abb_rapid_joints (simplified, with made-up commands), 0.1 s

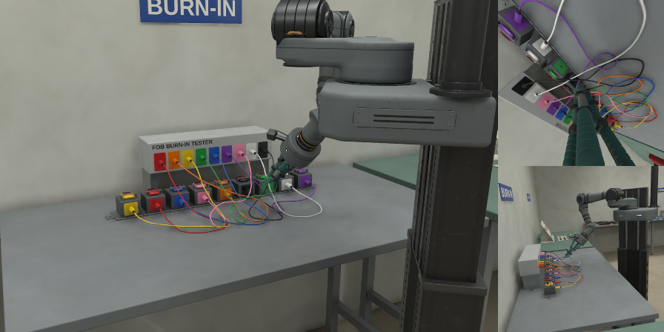R joints 20 82 84 118 -24 -72 88, 317 -430 104, 52 -50 -69, -49 48 -72, 9. Torso joints 944. Base. Camera 113 973 526, 19 -95 -26, -98 -20 0
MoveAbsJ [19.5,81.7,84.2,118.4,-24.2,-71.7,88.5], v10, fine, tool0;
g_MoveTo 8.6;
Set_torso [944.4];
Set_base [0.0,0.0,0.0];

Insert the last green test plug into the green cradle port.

MoveAbsJ [23.4,78.4,86.6,111.2,-24.9,-68.3,92.0], v300, fine, tool0;
g_MoveTo 0.0;
